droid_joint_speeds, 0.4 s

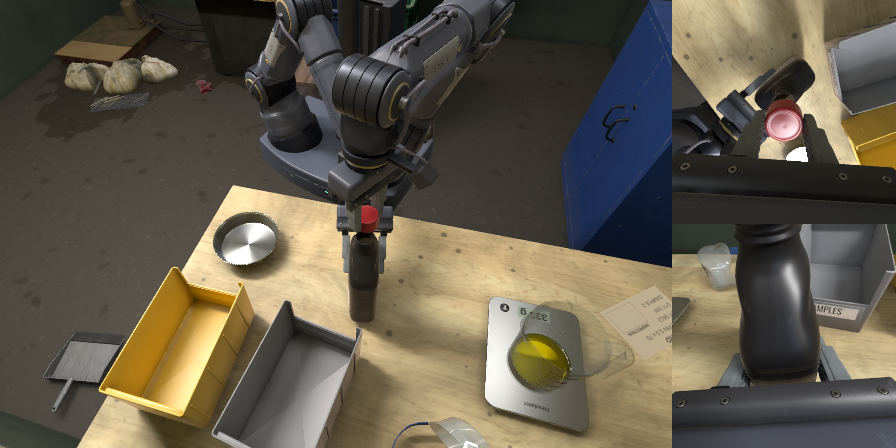R joints -74 59 -12 93 -105 31 128, 415 304 107, 77 43 -47, 49 -87 0, 57. L joints 10 9 15 76 -23 96 79, 426 311 288, 0 0 -100, 97 -25 0, 40. Torso joints 538. Camera 767 495 770, -50 -36 -79, -54 84 -4

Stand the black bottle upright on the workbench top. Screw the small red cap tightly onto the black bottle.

[0.00, 0.00, 0.00, 0.00, 0.00, 0.00, 0.00, 0.54, 0.01, 0.00, -0.01, 0.07, 0.00, -0.06, 0.01, 0.69, 0.000]
